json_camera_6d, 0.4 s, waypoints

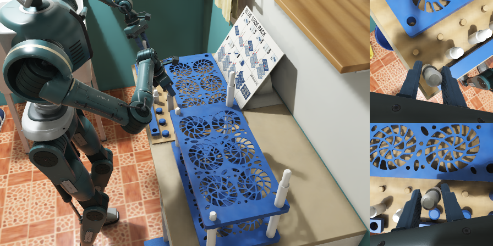R -59 -133 1555, 38 52 77, 47 60 -64, 30. L -187 -357 1793, 37 81 46, -52 59 -61, 30. Base. Camera 1086, -1 -73 -69
{"right": {"position": [-0.059, -0.133, 1.555], "rotation": [0.795, -0.606, 0.013, 0.471, 0.604, -0.643], "gripper": 0.030}, "left": {"position": [-0.187, -0.357, 1.793], "rotation": [0.766, 0.012, -0.643, -0.525, 0.590, -0.614], "gripper": 0.030}, "base": [0.000, 0.000, 0.000]}

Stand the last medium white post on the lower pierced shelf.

{"right": {"position": [-0.059, -0.133, 1.555], "rotation": [0.795, -0.606, 0.013, 0.471, 0.604, -0.643], "gripper": 0.000}, "left": {"position": [-0.187, -0.357, 1.793], "rotation": [0.766, 0.013, -0.642, -0.524, 0.590, -0.614], "gripper": 0.000}, "base": [0.000, 0.000, 0.000]}
